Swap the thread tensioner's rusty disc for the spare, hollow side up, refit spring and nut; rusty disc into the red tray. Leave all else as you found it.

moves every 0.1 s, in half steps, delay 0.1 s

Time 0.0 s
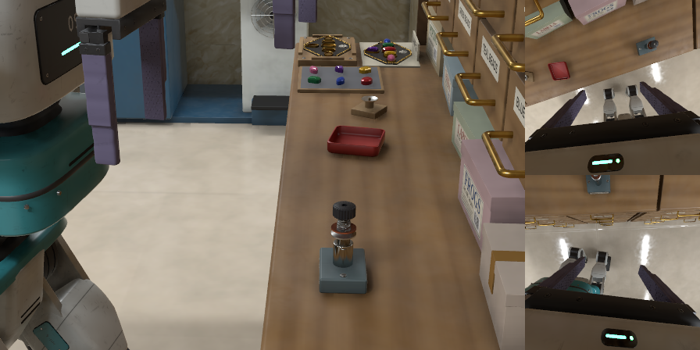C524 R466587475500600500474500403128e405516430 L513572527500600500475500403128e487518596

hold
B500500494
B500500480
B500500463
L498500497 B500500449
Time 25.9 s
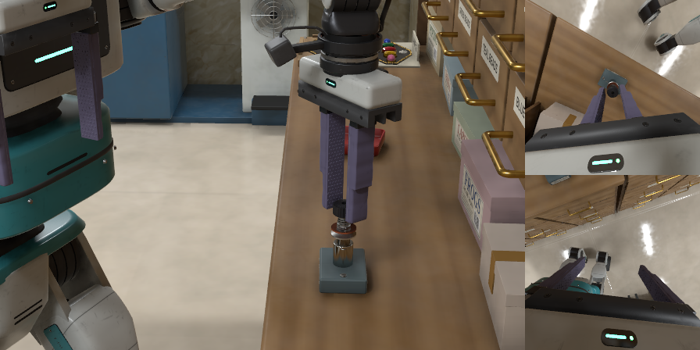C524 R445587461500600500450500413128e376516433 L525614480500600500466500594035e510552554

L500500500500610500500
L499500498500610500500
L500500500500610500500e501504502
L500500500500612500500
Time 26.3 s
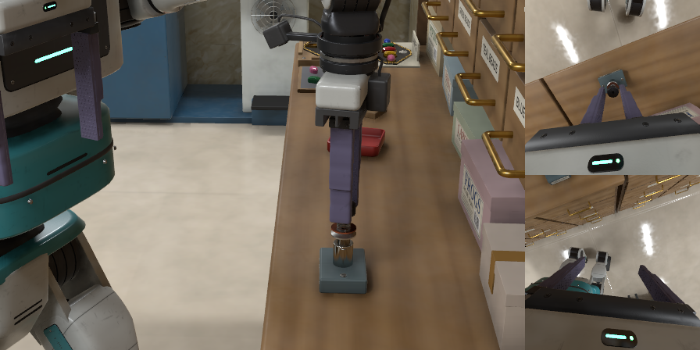C524 R445587461500600500450500413128e376516433 L525614480500600500546500589035e510553553

L500500500500612500500
L500502500500602500500e501504502
L500500500500564500500
hold
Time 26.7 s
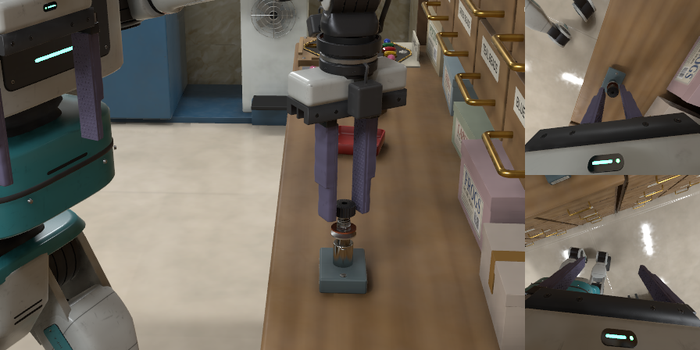C524 R445587461500600500450500413128e376516433 L525614480500600500592500539035e510554553

hold
hold
L500500500498500501465
hold
L500500500500500500500
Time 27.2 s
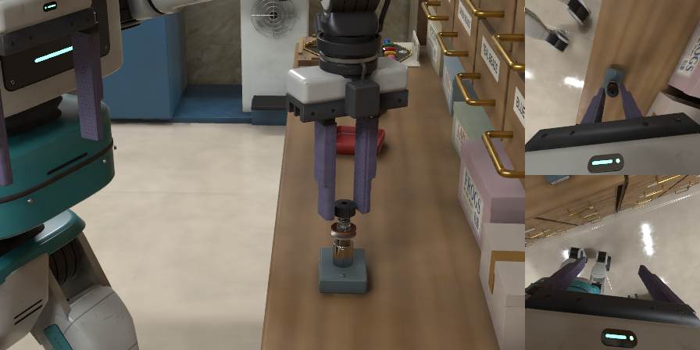C524 R445587461500600500450500413128e376516433 L525613480500600500593500537035e511554554

hold
hold
hold
L499500498500476500500
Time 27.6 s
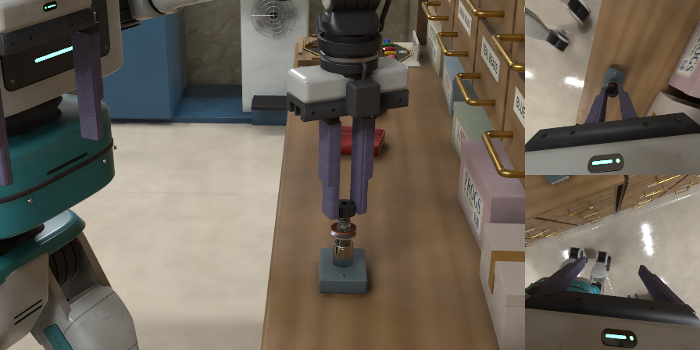C524 R445587461500600500450500413128e376516433 L525613480500600500593500537025e511554553

L499500498500430500500
L499500498500400500500e497492499
L499500498500390500500
L499500498500390500500
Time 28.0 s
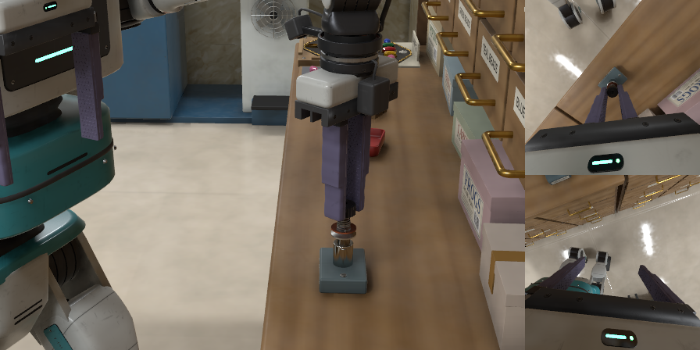C524 R445587461500600500450500413128e376516433 L525613480500600500551500586025e510553554

L499500498500390500500e497490499
L499500498500388500500
L499500498500388500500
L499500498500390500500e495490496
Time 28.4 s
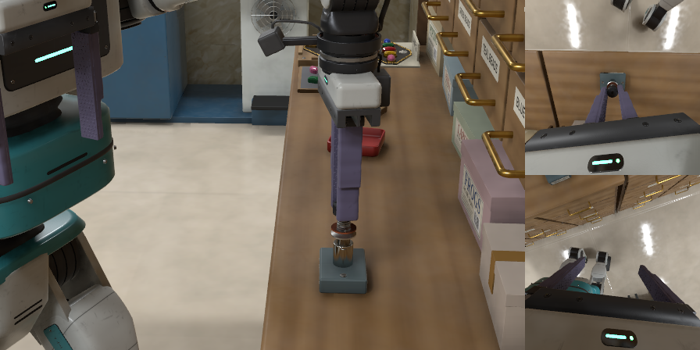C524 R445587461500600500450500413128e376516433 L525613480500600500470501595025e510552554

L499500498501390502500
L499500498501390502500
L499500498500390500500e496488498
L499500498500390500500
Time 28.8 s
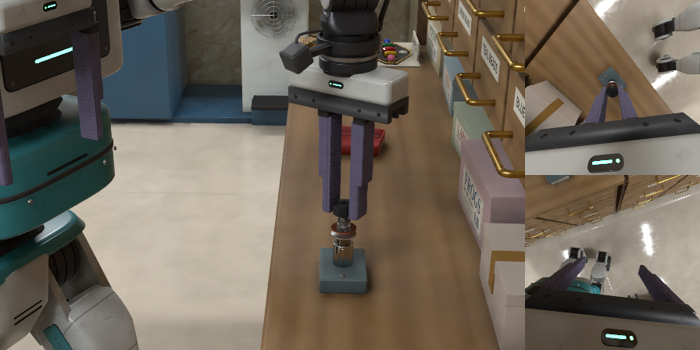C524 R445587461500600500450500413128e376516433 L525613480500600500409500542025e509550554

L499500498500390500500
L499500498500388500500e494490499
L499500498498388501500
L499500498500390500500e493488500
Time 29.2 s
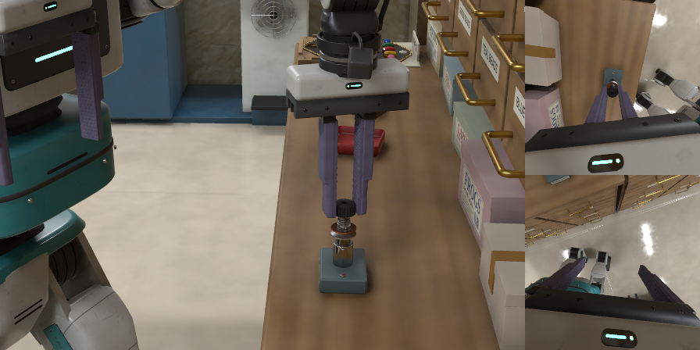C524 R445587461500600500450500413128e376516433 L525613480500600500408500461025e508548553

L499500498500390500500
L499500498498390501500e496488498
L499500498500390500500
L499500498500390500500
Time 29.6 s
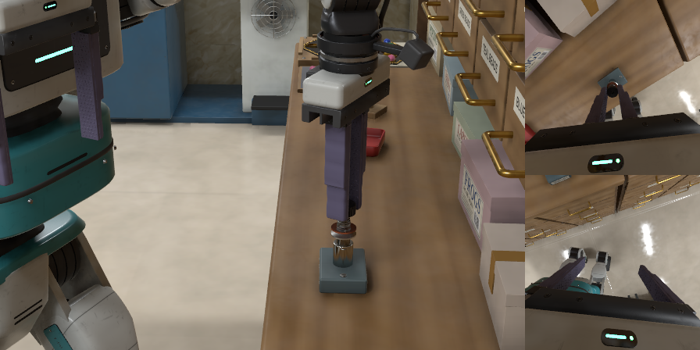C524 R445587461500600500450500413128e376516433 L525613480500600501467501406025e507545553

L499500498498390501500e493486500
L499500498500390500500
L499500498500388500500
L499500498500388500500e492486498
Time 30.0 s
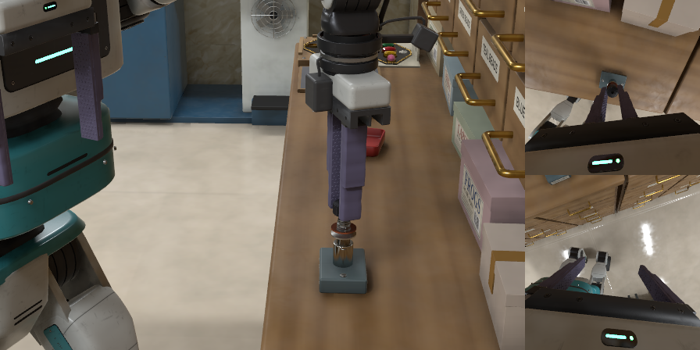C524 R445587461500600500450500413128e376517433 L525613480500600500548500412025e505543552

L499500498500390500500
L499500498499390498500
L499500498499390498500e489484497
L499500498500414500500
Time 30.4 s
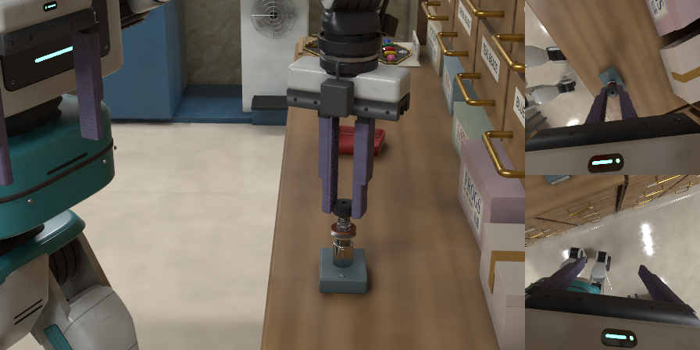C524 R446587461500600500450500413128e376516433 L525613480500600500597500477025e503540552

L499500498500458500500
hold
hold
L499500498499502498510
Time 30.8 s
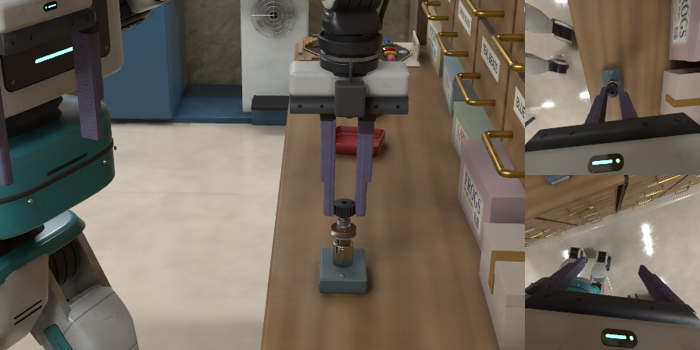C524 R445587461500600500450500413128e376516433 L525613480500600500600500495025e503539551

hold
hold
hold
L501500502500508500500
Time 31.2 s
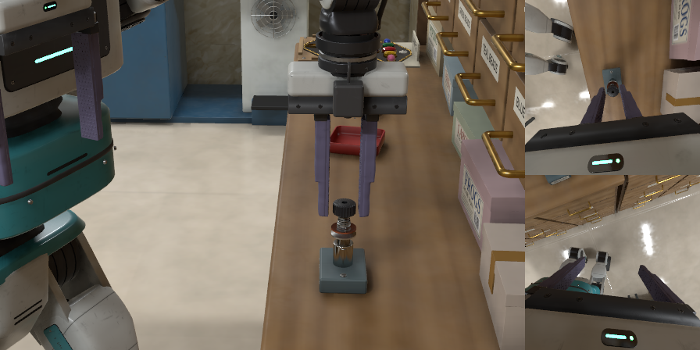C524 R445587461500600500450500413128e376516433 L525613480500600500600500495035e503539552

L501500502500546500500
L501500502500586500500e507506503
L500502500500606500500
L502500499500610500500
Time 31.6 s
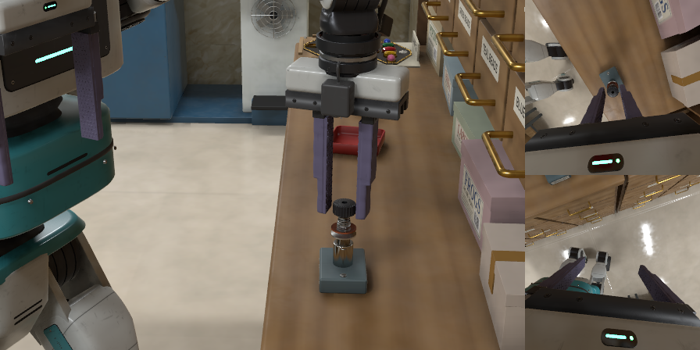C524 R445587461500600500450500413128e376516433 L525613480500600500583500444035e504540552

L501500502500608500500e510514501
L501500502500608500500
L500500500500608500500
L500500500500608500500e504508500
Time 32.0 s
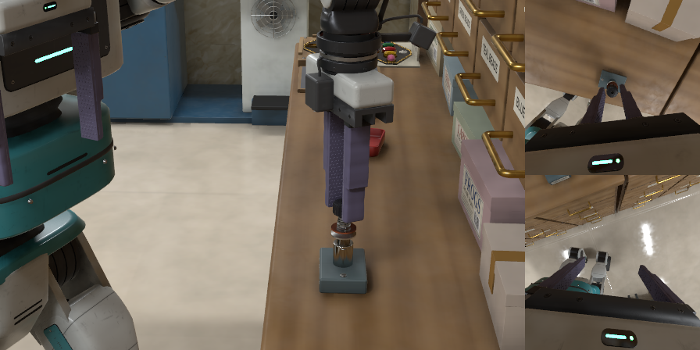C524 R445587461500600500450500413128e376516433 L525613480500600500516500401035e507544553

L500500500500610500500
L499500498502610499500
L500502500502608499500
L500500500500608500500e504508502
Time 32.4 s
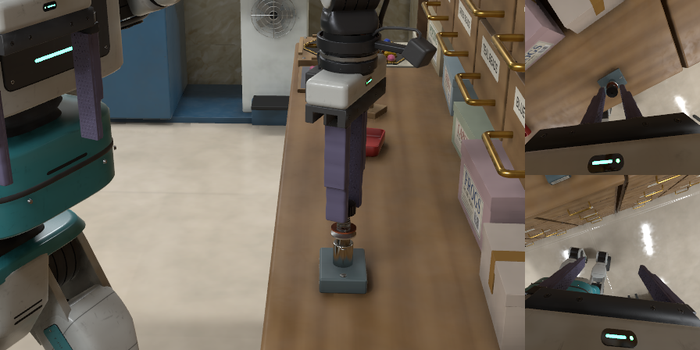C524 R445587461500600500450500413128e376516433 L525613480500600500438500421035e508547553

L500500500500608500500
L500500500500610500500
L500500500500610500500e504508502
L501500502500608500500
